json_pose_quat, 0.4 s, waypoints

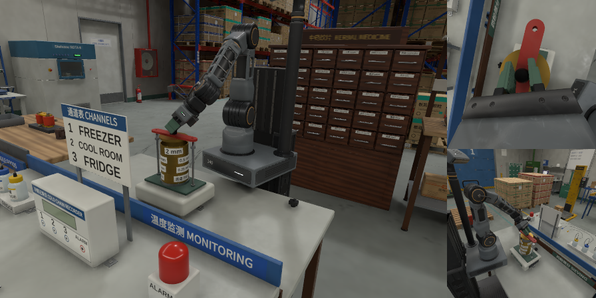R 381 -39 300, 38 -59 -71, -83 -55 1, 25. Base. Camera 956 799 546, -68 -67 -31, -71 70 3
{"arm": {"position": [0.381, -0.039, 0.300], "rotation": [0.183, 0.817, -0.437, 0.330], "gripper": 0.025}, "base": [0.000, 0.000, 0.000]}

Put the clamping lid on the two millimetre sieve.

{"arm": {"position": [0.376, -0.041, 0.295], "gripper": 0.000}}
